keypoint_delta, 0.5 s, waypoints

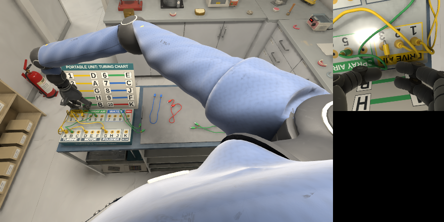R -511 805 520, 0 100 0, -98 0 20, 22, tips 0 -23 159, 15 21 160, -15 21 160. Base. Head -25 58. Camera 900, 0 85 52, 100 0 0

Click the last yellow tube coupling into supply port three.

R500527484494500496506500505t500500499i500500500m500500500 B500500500 E501500
